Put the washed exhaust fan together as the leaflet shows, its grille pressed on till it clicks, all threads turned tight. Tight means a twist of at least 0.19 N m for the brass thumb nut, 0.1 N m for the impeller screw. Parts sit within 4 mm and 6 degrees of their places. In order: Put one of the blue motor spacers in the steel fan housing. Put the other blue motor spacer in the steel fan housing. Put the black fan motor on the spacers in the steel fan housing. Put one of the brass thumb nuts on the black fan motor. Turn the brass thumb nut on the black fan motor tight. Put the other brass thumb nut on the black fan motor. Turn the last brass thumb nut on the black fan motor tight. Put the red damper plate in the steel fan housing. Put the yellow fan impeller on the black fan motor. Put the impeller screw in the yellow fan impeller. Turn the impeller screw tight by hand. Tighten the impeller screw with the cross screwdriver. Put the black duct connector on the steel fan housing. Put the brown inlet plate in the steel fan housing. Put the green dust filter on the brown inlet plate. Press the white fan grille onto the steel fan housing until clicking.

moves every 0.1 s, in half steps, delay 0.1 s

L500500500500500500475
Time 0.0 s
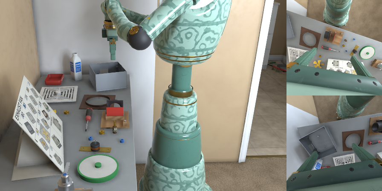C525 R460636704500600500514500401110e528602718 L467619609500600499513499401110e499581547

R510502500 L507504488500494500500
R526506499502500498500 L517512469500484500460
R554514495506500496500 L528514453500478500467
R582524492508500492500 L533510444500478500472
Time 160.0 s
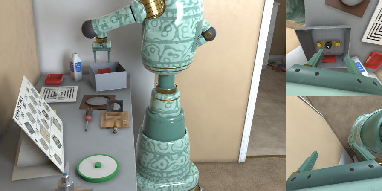C525 R558703762534594510470521407110e603621739 L440666721498599510400498495070e437597647

L499500390496536500500
L499502392496534502494
L499502400496532502500
L500500416496526500500
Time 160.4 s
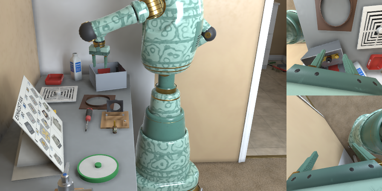C525 R558703762534594510470521407110e603621739 L439666698499600508402497520056e438595625

L501500440496518500500
L500500464496512500500
L499500484498506500500
L500500496500502500497
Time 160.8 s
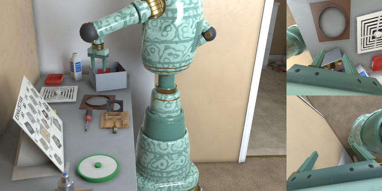C525 R558703762534594510470521407110e603621739 L439666686499600506405497532056e441593613

L500500500500500500497
hold
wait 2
B500500499
B499502490
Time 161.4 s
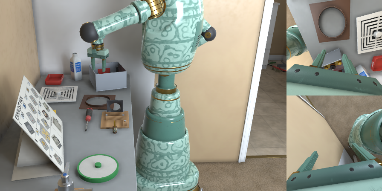C525 R558703762534594510470521407110e603621739 L439666686500600506406498533053e442593613

B496506476
B494511460
B492515446
B491517436
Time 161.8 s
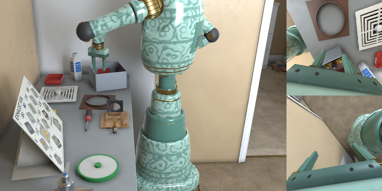C525 R564703757534594507462521410110e606621732 L440666692500600506409497541053e437593616

B490518432
B490519430
B491518434
B492516441
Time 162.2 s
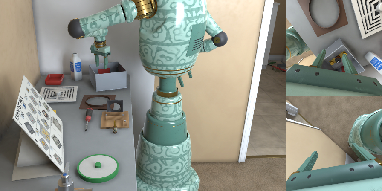C525 R579703739535594499442521421110e614621703 L442666704502600506420497560053e421593633

B493512452
B495508466
B497504482
hold
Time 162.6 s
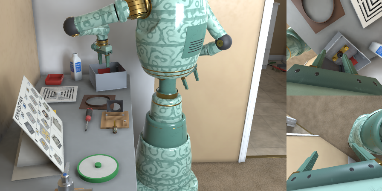C525 R584703730535594495434521428110e615621691 L445666710502600506427497569053e416593642

hold
hold
hold
L498500498
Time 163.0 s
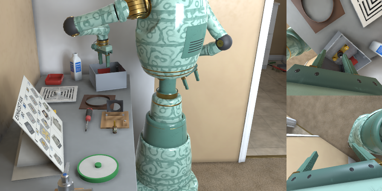C525 R584703730535594495434521428110e615621691 L445666710502600506427498568053e416593641

L489500486500504500500
L477498469500508500500
L457498444500512502500
L440500425498516502500
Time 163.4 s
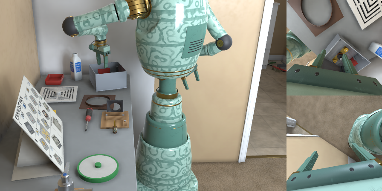C525 R584703730535594495434521428110e615621691 L439666703502600506431497572053e416591633

L432500417498518502500
L430500415498520502500
L430500415498520502500
L430500415498520502500
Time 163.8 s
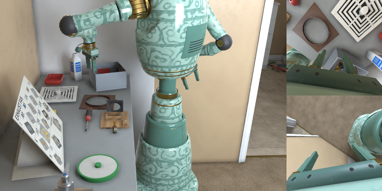C525 R584703730535594495434521428110e615621691 L426666687502600504441498580053e418587619

L430500415498520502500
L430500413498520502500
L430500415498520502500
L430500415498520502500
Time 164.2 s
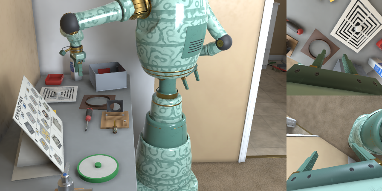C525 R584703730535594495434521428110e615621691 L411666669502600503453498588053e422581604

L430500415498520502500
L430498413498520502500
L430498413498520502500
L430500415498520502500
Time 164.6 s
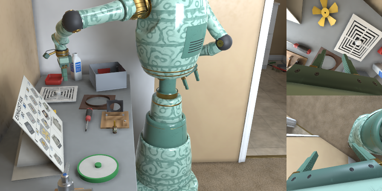C525 R584703730535594495434521428110e615621691 L396666650501600502466499594053e427577595

L430500415498520502500
L430502417498518502500
L436512423498518502500
L447526434498516504500
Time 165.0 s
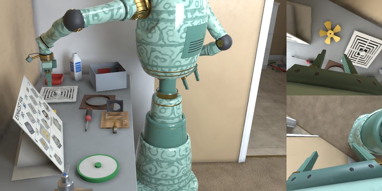C525 R584703730535594495434521428110e615621691 L381666632501600501480499598053e429575591

L468556461498510502500
L487582487
L498578498e480532537
L502554500e489520525
